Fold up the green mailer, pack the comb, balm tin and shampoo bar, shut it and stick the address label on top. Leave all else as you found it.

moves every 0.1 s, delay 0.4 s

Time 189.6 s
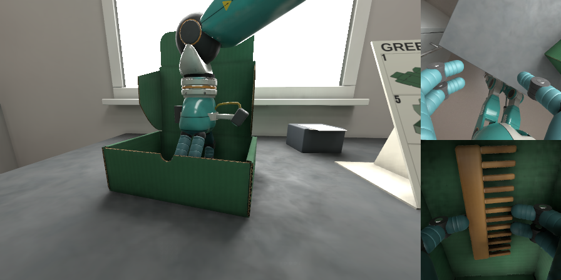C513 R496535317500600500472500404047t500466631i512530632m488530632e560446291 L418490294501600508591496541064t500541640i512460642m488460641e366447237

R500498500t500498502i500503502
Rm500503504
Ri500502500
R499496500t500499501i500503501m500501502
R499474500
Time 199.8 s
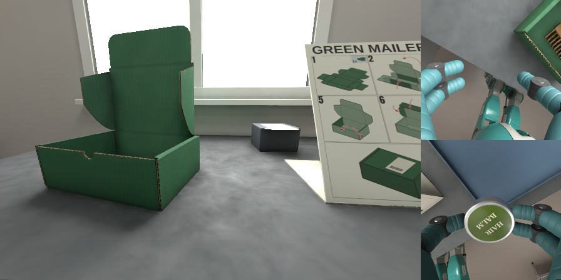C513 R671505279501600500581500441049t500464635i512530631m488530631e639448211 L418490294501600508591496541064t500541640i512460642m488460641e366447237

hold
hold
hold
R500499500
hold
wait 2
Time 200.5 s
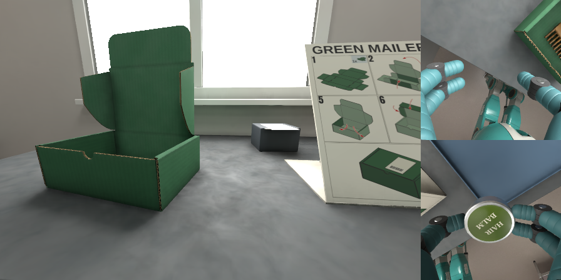C513 R671505279500600500581500441049t500464635i512530631m488530631e639448211 L418490294501600508591496541064t500541640i512460642m488460641e366447237

B500502500
B500507500
R499500500 B501514500
B501521499
B501527499
B501531499
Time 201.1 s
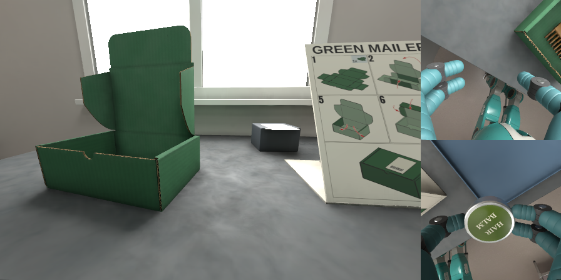C513 R671505279500600500581500441049t500464635i512530631m488530631e638448211 L418490294500600508591496541064t500541640i512460642m488460641e366447237

B502532499
Rt500509498i500497500m500495499 B502532499
B501530499
B501526499
B501520499
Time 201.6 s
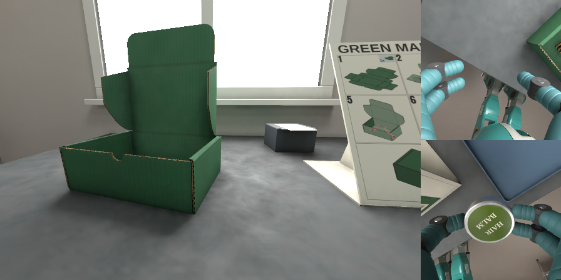C513 R671505279500600500581500441049t500464635i512530631m488530631e639448211 L418490294501600509591496541064t500541640i512460642m488460641e366447237

B501514500
B500507500
hold
hold
hold
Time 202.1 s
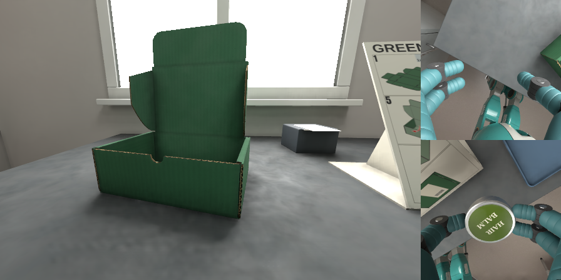C513 R671504279500600500581500441049t500465635i512531631m488531631e639447211 L418490294501600508591496541064t500541640i512460642m488460641e367447237

hold
hold
hold
hold
R474500503500505500500
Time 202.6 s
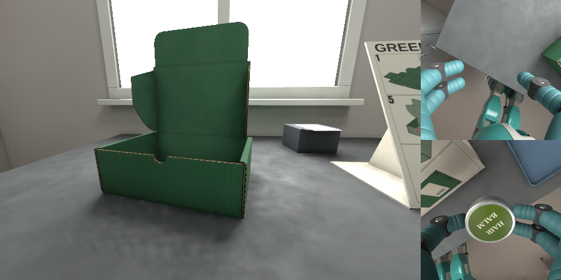C513 R671505279500600500581500441049t500465635i512531631m488531631e639447211 L418490294501600508591496541064t500541640i512460642m488460641e366447237

R448500506500511500500
R439500507500513500500
R439500507500513501500
R439500507500513501500
R439500507500513501500
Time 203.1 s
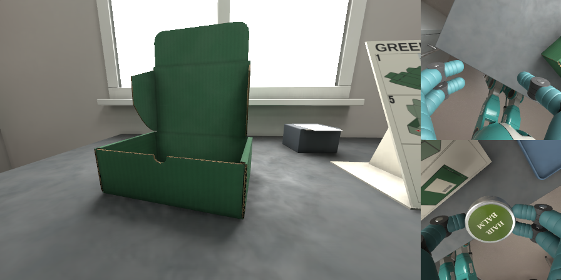C513 R660505280500600500576500435049t500465635i512531631m488531631e638448207 L418490294501600508591496541064t500541640i512460642m488460641e366447237

R438500508500513501500
R438500508500513501500
R438500507500513501500
R439499507500513501500
R439499507500513501500
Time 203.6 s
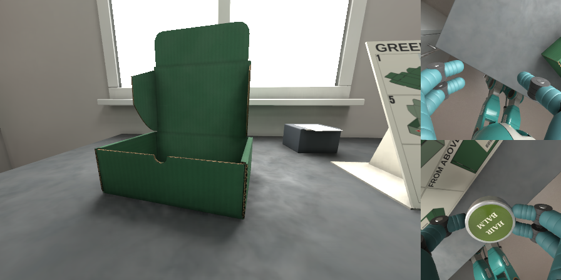C513 R627505283500600500558500419049t500465635i512531631m488531631e638447208 L418490294501600508591496541064t500541640i512460642m488460641e366447237

R438500507499513501500e494492538
R439500507499514501500e490489543
R439499507500514500500e486487545
R439500506500514500500e481487548
R439499506500513501500e475488550
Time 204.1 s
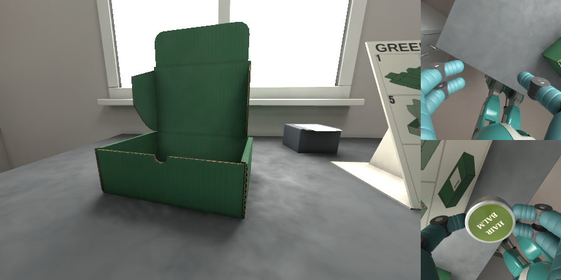C513 R593505286500600500537500407049t500465635i512531631m488531631e637444224 L418490294500600508591496541064t500541640i512460642m488460641e366447237

R438499506500513501500e470487550
R439500506500513501500e464487549
R439500506500511501500e459487546
R439500506500510501500
R439500506500509501500
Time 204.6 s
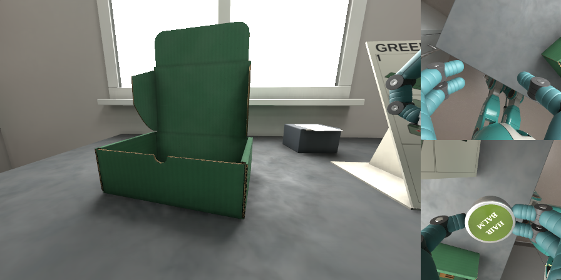C513 R560505289501600500513500401049t500465635i512531631m488531631e624437251 L418490294500600508591496541064t500541640i512460642m488460641e366447237

R439499506501508501500
R439499506501508500500e444493530
R439499506500508500500e442492524
R439500506500508501500
R440500507500507501500
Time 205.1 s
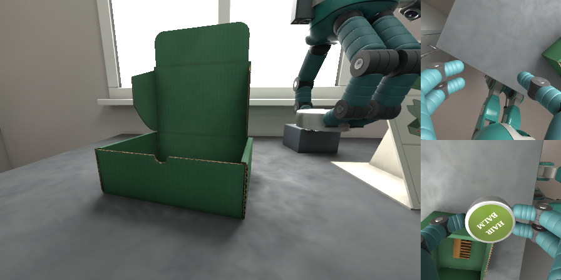C513 R527505291500600500494500400049t500465635i512531631m488531631e599431275 L418490294500600508591496541064t500541640i512460642m488460641e366447237

R443501513501507502500
R447503522501506503500
R456506535502505505500
R465510546502504506500
R474517550502502505500
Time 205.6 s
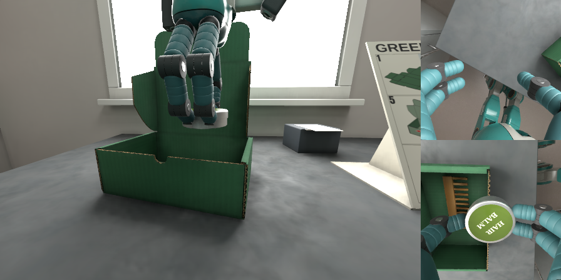C513 R494505295500600500479500402049t500465635i512531631m488531631e567431285 L418490294500600508591496541064t500541640i512460642m488460641e366447237

R480527547502501503500
R485541533
R489552517
R495549507
R500538503t500506497m500496499
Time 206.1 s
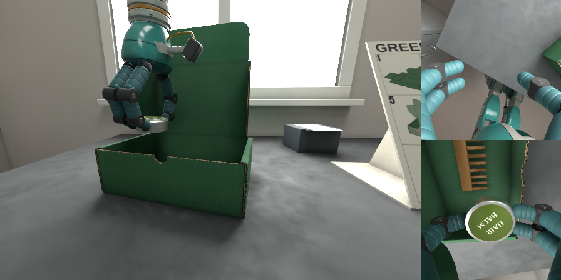C513 R474513317493600501473499404049t500465635i512531631m488531631e548443290 L418490294500600508591496541064t500541640i512460642m488460641e366447237

R501519501t500502500i500499500m500499500
R501504500t500499501i500501500m500501500
R500497500t500497504i500502500m500502500
R500496500t500497505i500504502m500503502
R500497500t500495506i500505504m500504504
